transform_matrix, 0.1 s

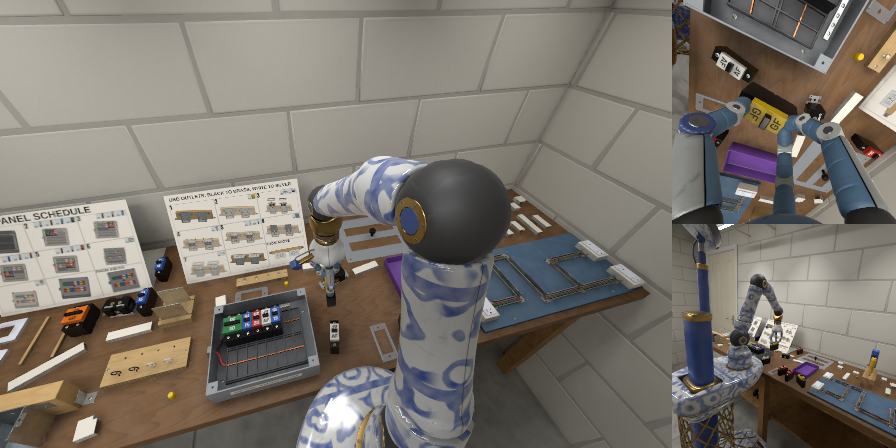R 441 44 1045, 0 0 -100, 99 -11 0, 27, tips 0 -49 148, 5 5 145, -7 5 145. Base. Camera 21 130 1624, 72 -18 -67, -25 -97 0
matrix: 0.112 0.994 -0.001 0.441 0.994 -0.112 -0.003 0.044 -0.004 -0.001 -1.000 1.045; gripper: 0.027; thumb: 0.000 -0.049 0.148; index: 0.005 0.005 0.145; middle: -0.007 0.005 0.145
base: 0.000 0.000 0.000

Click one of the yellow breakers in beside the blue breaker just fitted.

matrix: 0.055 0.998 -0.007 0.440 0.998 -0.055 0.002 0.097 0.002 -0.007 -1.000 1.053; gripper: 0.012; thumb: 0.000 -0.020 0.142; index: -0.004 -0.014 0.134; middle: 0.003 -0.014 0.134
